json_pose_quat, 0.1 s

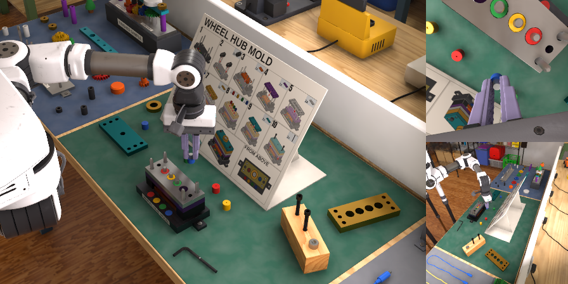R 652 111 963, 0 0 -100, -75 66 0, 10. Base. Camera 56 -748 1861, 47 61 -64, 79 -61 0
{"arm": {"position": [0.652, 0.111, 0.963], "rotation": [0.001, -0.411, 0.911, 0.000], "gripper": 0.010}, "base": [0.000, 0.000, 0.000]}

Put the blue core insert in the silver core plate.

{"arm": {"position": [0.643, 0.102, 0.993], "rotation": [0.001, -0.486, 0.874, 0.000], "gripper": 0.000}}
